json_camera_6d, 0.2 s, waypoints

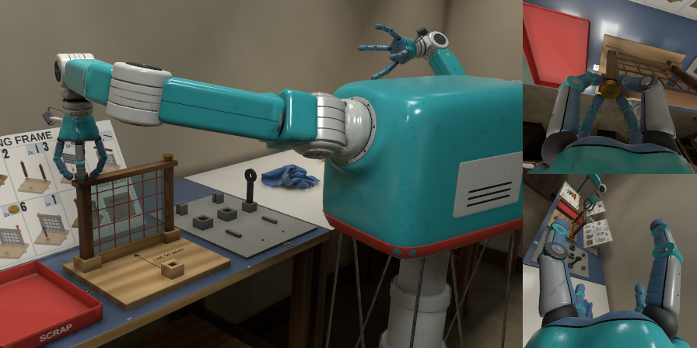R 331 -349 1662, -89 17 -43, -46 -35 82, 126, tips 0 -73 123, 72 0 123, 0 72 123, -72 0 123. L -376 -1 1208, -4 95 30, -26 -30 92, 32, tips 0 23 123, 22 0 124, 0 -22 123, -23 0 123. Base. Camera 599, 4 -95 -30
{"right": {"position": [0.331, -0.349, 1.662], "rotation": [0.008, -0.922, -0.388, -0.458, -0.348, 0.818], "gripper": 0.126, "thumb": [0.000, -0.073, 0.123], "index": [0.072, 0.000, 0.123], "middle": [0.000, 0.072, 0.123], "ring": [-0.072, 0.000, 0.123]}, "left": {"position": [-0.376, -0.001, 1.208], "rotation": [-0.964, 0.038, -0.262, -0.262, -0.296, 0.919], "gripper": 0.032, "thumb": [0.000, 0.023, 0.123], "index": [0.022, 0.000, 0.124], "middle": [0.000, -0.022, 0.123], "ring": [-0.023, 0.000, 0.123]}, "base": [0.000, 0.000, 0.000]}

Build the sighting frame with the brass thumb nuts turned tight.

{"right": {"position": [0.331, -0.349, 1.662], "rotation": [0.009, -0.922, -0.388, -0.458, -0.349, 0.818], "gripper": 0.126, "thumb": [0.000, -0.073, 0.123], "index": [0.072, 0.000, 0.123], "middle": [0.000, 0.072, 0.123], "ring": [-0.072, 0.000, 0.123]}, "left": {"position": [-0.375, 0.000, 1.209], "rotation": [-0.710, 0.178, -0.681, -0.703, -0.235, 0.671], "gripper": 0.031, "thumb": [0.000, 0.023, 0.123], "index": [0.023, 0.000, 0.123], "middle": [0.000, -0.022, 0.123], "ring": [-0.023, 0.000, 0.123]}, "base": [0.000, 0.000, 0.000]}
